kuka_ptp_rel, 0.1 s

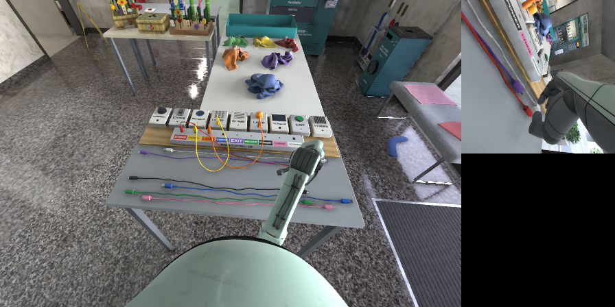R joints 24 15 115 -9 -77 -34, 612 -283 36, 8 -55 -83, 99 -2 11, 9, tips 22 36 128, 23 76 131, 8 53 89, -14 48 80. Torso joints 503. Base. Camera 106 8 678, 63 7 -77, 11 -99 0

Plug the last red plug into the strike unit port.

PTP_REL {A1 -1.22, A2 -1.14, A3 -0.19, A4 -3.18, A5 2.78, A6 -0.67}
GRIP(8.8)
